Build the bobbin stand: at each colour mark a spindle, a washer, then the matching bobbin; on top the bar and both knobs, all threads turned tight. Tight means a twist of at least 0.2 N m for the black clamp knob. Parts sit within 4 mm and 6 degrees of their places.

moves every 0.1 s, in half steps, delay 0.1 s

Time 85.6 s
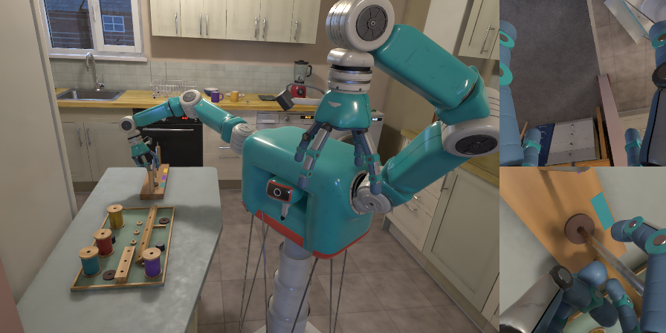C523 R393648574534594492536479409002t500524584i540500623m500540623r514500598e443577586 L534552364501600501436500577126t500573623i573500623m500427623r427500623e596532380

R505426490514534501500
R510436473512536501500
R516446456512536501500
R519460442512536501500
R521472434512536501500
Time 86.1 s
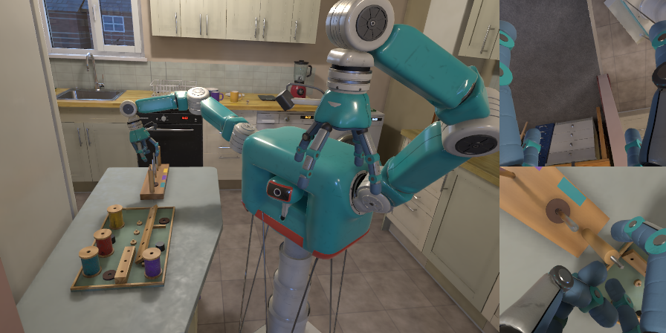C523 R396631567530595493504491400002t500524583i540500623m500540623r514500598e449574591 L534552364501600501436500577126t500573623i573500623m500427623r427500623e596532380

R520482430512536499500
R518488428512536501500
R516492428510536501500
R518496428510536501500
R518500426510536501500
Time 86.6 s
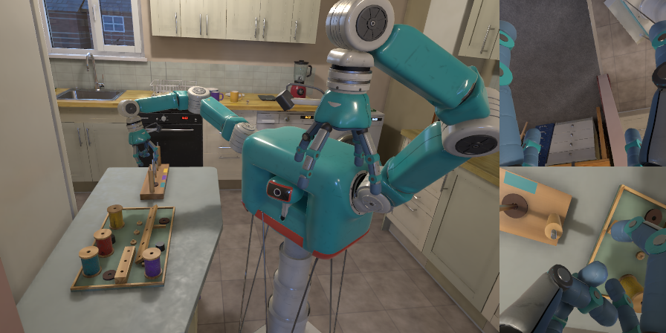C523 R401628547527596494470502405003t500524584i540500623m500540623r514500598e449573590 L534552364501600501436500577126t500573623i573500623m500427623r427500623e596532380

R516502426510536501500
R514504429508538501500
R512506427508538501500
R512508429508536501500e475488468
R512510427508536503500
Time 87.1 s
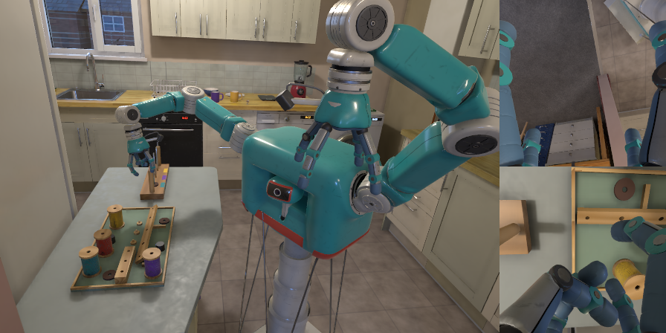C523 R406630527524597495440511421003t500524584i540500623m500540623r514500598e443572584 L534552364501600501436500577126t500573623i573500623m500427623r427500623e596532380

R512508427508538503500
R510512431508538501500
R510512431508536501500
R510514429508536501500
R508514427508536501500
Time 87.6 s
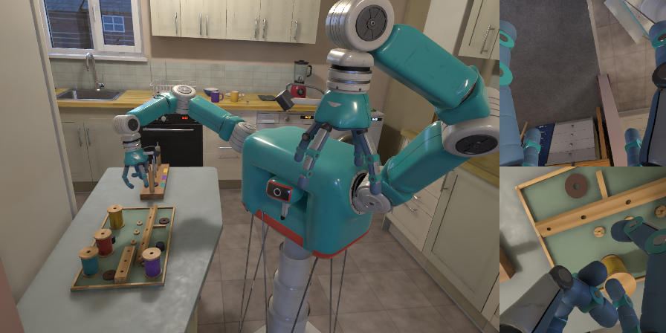C523 R409633507520598496416515447002t500524583i540500623m500540623r514500598e436570573 L534552364501600501436500577126t500573623i573500623m500427623r427500623e596532380

R506514427506538503500e475490442
R506516429506538503500
R506516429506536501500
R506518429506536501500
R506518429506538503500
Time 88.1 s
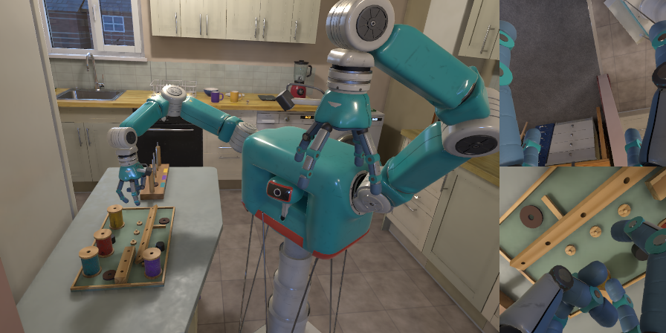C523 R411638487517599497403516480002t500524583i540500623m500540623r514500598e429568556 L534552364501600501436500577126t500573623i573500623m500427623r427500623e596532380

R504518429506538503500
R502520430506538503500
R502520432504536504500e492500428
R502520432504536504500
R500520432504538504500
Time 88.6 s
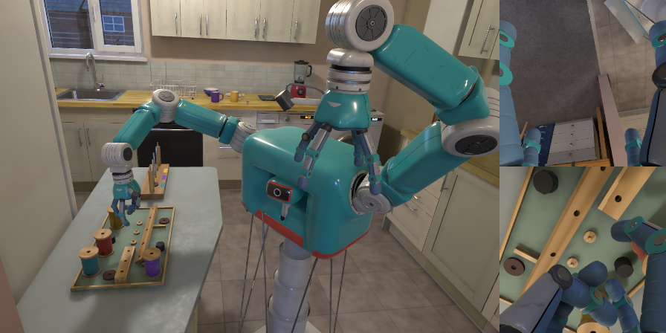C523 R412644468512599498402512516003t500524584i540500623m500540623r514500597e426569537 L534552364501600501436500577126t500573623i573500623m500427623r427500623e596532380

R500524432504536502500
R498526432504536502500
R498526432504538504500
R498526434504538504500
R497528436504536504500
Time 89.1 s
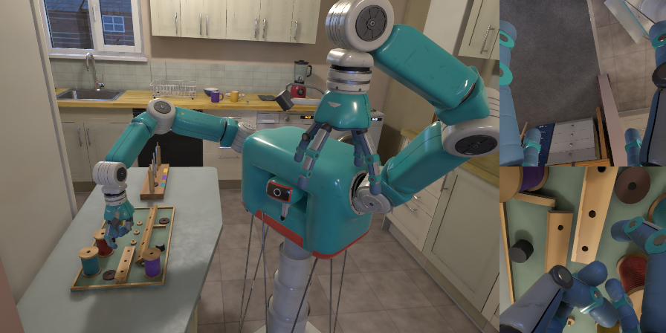C523 R411652448509600499414508550002t500524584i540500623m500540623r514500598e426573516 L534552364501600501436500577126t500573623i573500623m500427623r427500623e596532380

R495530440502534504500
R495530446502532504500e519526440
R497526464502524504500
R498518480500516502500
R499508492500508502500
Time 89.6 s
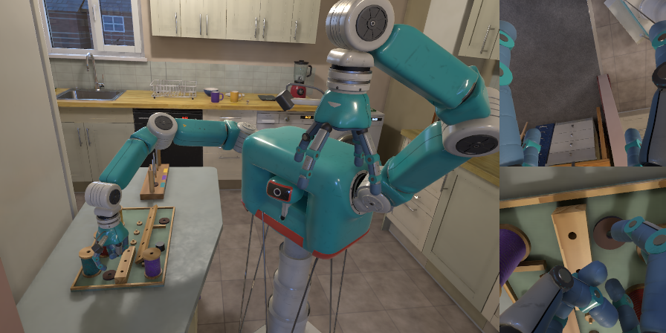C523 R410660434505600500431504572002t500524583i540500623m500540623r514500598e431581499 L534552364501600501436500577126t500573623i573500623m500427623r427500623e596532380

R500500498
hold
hold
R500508504
R499522506
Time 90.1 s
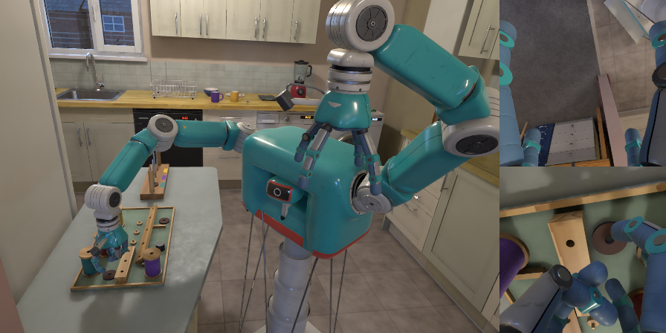C523 R410661434505600499433504574003t500524584i540500623m500540623r514500598e431582498 L534552364501600501436500577126t500573623i573500623m500427623r427500623e596532380

R501530506
R500530502500500500500
R502526502
R502518502
R500508502
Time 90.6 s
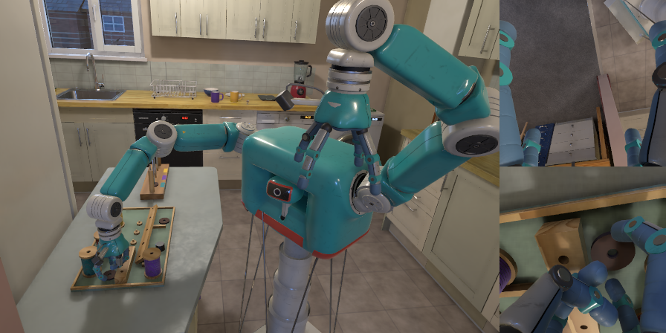C523 R410669434505600500433504574003t500524584i540500623m500540623r514500598e431587497 L534552364501600501436500577126t500573623i573500623m500427623r427500623e596532380

hold
hold
hold
Ri494500500m500494500
Ri495500501m500495501
Ri495500500m500495500
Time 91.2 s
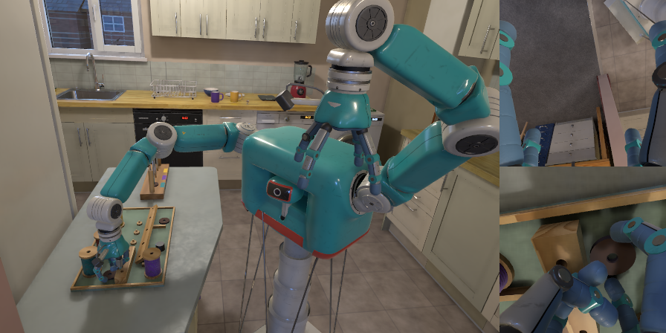C523 R410670434505600500433504574000t500524584i537500623m500538623r514500598e431588497 L534552364501600501436500577126t500573623i573500623m500427623r427500623e596532380

Ri494500500m500494500
Ri494500500m500494500
Ri494500500m500494500
Ri494500500m500494500
Ri494500499m500494499
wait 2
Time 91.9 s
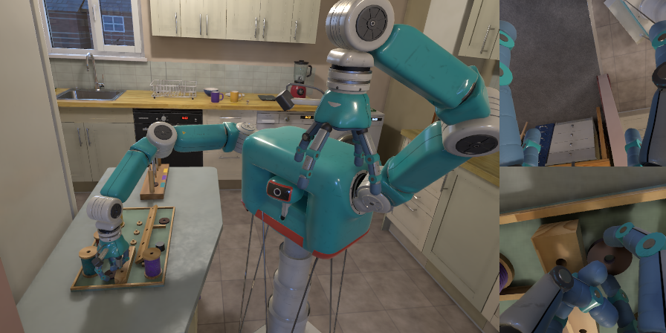C523 R410670434505600499433504574000t500524583i532500624m500533624r513500598e431588497 L534552364501600501436500577126t500573623i573500623m500427623r427500623e596532380

R502496500t500499500
R502492500
R502484500
R500476502
R500472502
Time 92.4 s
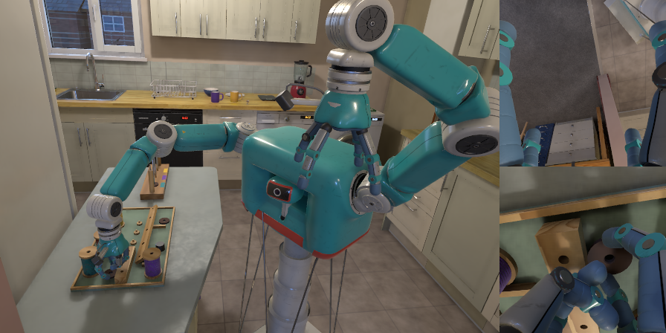C523 R410668434505600500433504574000t500524581i531500624m500532624r513500598e431587497 L534552364501600501436500577126t500573623i573500623m500427623r427500623e596532380

R500472500
R502480500
hold
hold
hold
R500476504500498500500e502482504
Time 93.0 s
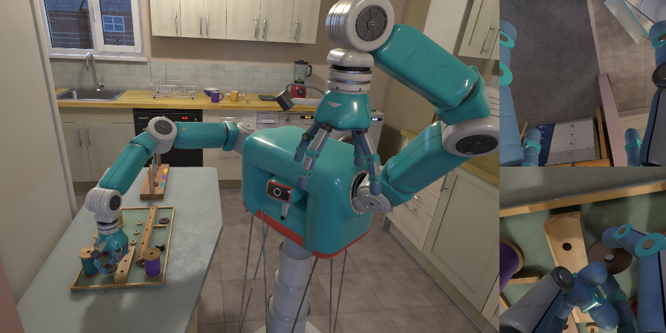C523 R410664434505600500433504574000t500524581i531500624m500532624r513500598e431584498 L534552364501600501436500577126t500573623i573500623m500427623r427500623e596532380

R501452512500494500500e501464512
R499434532500490502500
R497428554498488502500
R494430575498486502500
R495440589498484502500
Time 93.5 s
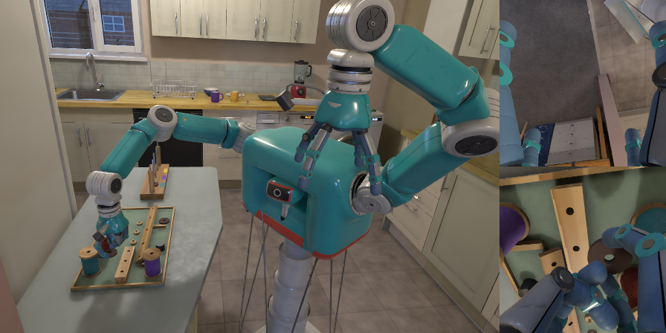C523 R409651441504600499428503569000t500524581i531500624m500532624r513500598e429574506 L534552364501600501436500577126t500573623i573500623m500427623r427500623e596533380

R496452595498484500500
R494458601500484500500e500464598
R495464603500484502500e506470596
R497468603500484502500e510480597
R495472605500486502500e514490599
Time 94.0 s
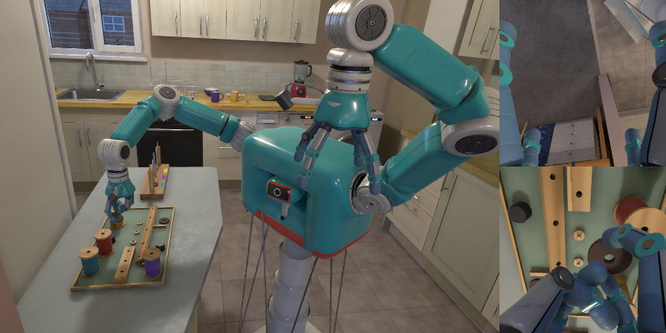C523 R407639467503600498418503558000t500524581i531500624m500532624r513500598e428563533 L534552364501600501436500577126t500573623i573500623m500427623r427500623e596532380

R493474605500486502500e520496599
R495478605500484502500e524504596
R495480605500484502500e530508596
R495480605500484502500e534512591
R495482607500486502500e540518589
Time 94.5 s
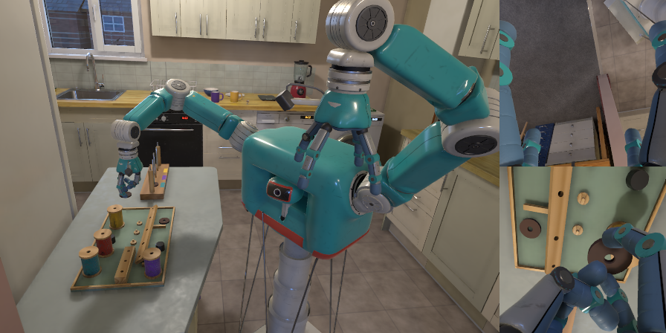C523 R404633496501600498411502545000t500524581i531500624m500532624r513500598e433562561 L534552364501600501436500577126t500573623i573500623m500427623r427500623e596533380

R493484605500486502500
R495486607500484502500
R495486607500484502500
R495488607500486502500
R493488607500486502500
